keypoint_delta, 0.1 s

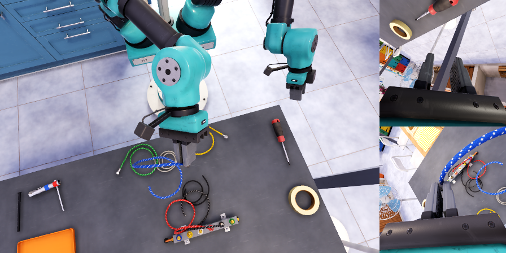R -17 477 91, 6 62 -78, -86 43 27, 6. L 375 709 364, 25 85 -46, 55 27 79, 30. Camera 1769, -2 95 32, 100 2 0

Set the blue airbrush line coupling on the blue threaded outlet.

R449519482486491493495484488 L500500500
